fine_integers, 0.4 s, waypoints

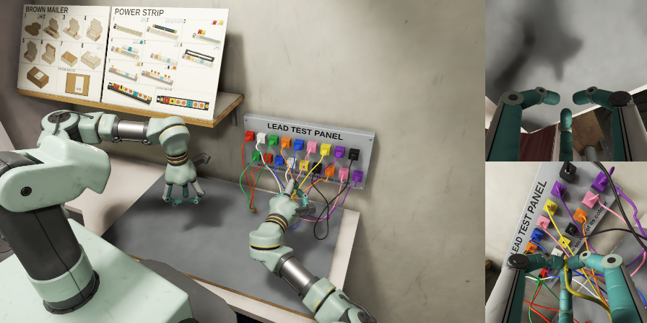R 653 -17 174, 99 14 2, 2 0 -100, 6, tips 0 -11 131, 9 6 132, -10 6 132. L 462 261 142, 0 0 -100, 21 -98 0, 22, tips 0 20 133, 16 -9 133, -16 -9 133. Base. Camera -53 -350 799, 66 50 -56, 57 -82 -6
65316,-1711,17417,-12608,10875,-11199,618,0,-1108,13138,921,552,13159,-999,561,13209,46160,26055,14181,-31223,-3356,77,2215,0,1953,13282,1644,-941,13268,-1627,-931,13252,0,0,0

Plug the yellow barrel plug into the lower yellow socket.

70882,-688,17334,-12632,10871,-11186,0,0,183,12110,-784,-447,11559,897,-540,11315,46144,26041,14189,-31228,-3351,75,2243,0,1970,13288,1665,-963,13284,-1646,-953,13268,1,6,2
